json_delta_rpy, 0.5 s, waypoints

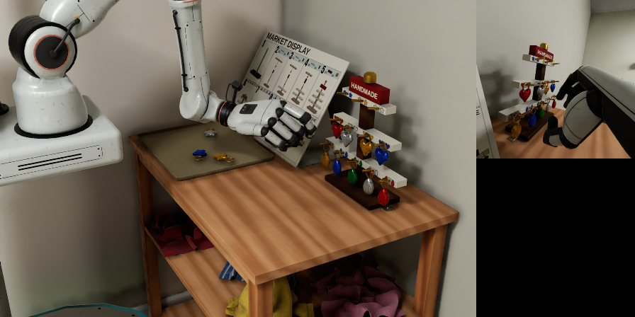R 632 -154 122, 65 -40 -64, 12 -78 61, 28, tips 23 32 154, 24 101 157, 9 62 105, -14 57 94, -30 55 85. Camera -146 -1335 726, 41 81 -42, 89 -45 -1

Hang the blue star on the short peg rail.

{"arm": {"position": {"x": -84.3, "y": 158.5, "z": -39.5}, "rotation": {"roll": 12.7, "pitch": 28.1, "yaw": 14.8}, "thumb": {"thumb_x": 0.8, "thumb_y": -0.3, "thumb_z": 0.0}, "middle": {"middle_x": 0.0, "middle_y": 0.0, "middle_z": 0.1}, "ring": {"ring_x": -0.1, "ring_y": 0.6, "ring_z": -0.8}, "little": {"little_x": 0.4, "little_y": 0.1, "little_z": -0.4}}}
